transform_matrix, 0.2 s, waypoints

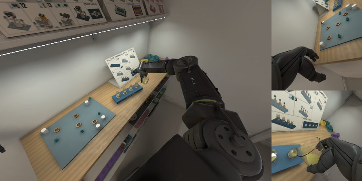R 633 -478 989, 0 -3 -100, 72 -70 2, 62, tips 13 4 104, 18 78 105, 4 79 105, -10 79 102, -23 75 92. L 573 448 962, 0 0 -100, -77 64 0, 50, tips 13 -8 105, 20 -71 105, 5 -71 105, -8 -34 56, -18 -33 50. Base. Head -35 44. Camera 123 -47 1484, 59 -42 -69, -57 -82 0
right matrix: 0.699 0.715 -0.005 0.633 0.715 -0.699 -0.028 -0.478 -0.023 0.017 -1.000 0.989; gripper: 0.062; thumb: 0.013 0.004 0.104; index: 0.018 0.078 0.105; middle: 0.004 0.079 0.105; ring: -0.010 0.079 0.102; little: -0.023 0.075 0.092
left matrix: -0.642 -0.766 0.003 0.573 -0.766 0.642 -0.003 0.448 0.000 -0.004 -1.000 0.962; gripper: 0.050; thumb: 0.013 -0.008 0.105; index: 0.020 -0.071 0.105; middle: 0.005 -0.071 0.105; ring: -0.008 -0.034 0.056; little: -0.018 -0.033 0.050
base: 0.000 0.000 0.000
head: -0.611 0.761

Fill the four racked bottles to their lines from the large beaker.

right matrix: 0.696 0.714 0.079 0.635 0.711 -0.700 0.062 -0.466 0.099 0.013 -0.995 1.007; gripper: 0.047; thumb: 0.015 0.045 0.094; index: 0.017 0.056 0.105; middle: 0.004 0.064 0.103; ring: -0.010 0.073 0.102; little: -0.022 0.075 0.092
left matrix: -0.642 -0.766 0.004 0.572 -0.766 0.642 -0.003 0.448 0.000 -0.005 -1.000 0.962; gripper: 0.051; little: -0.018 -0.033 0.049
head: -0.609 0.761
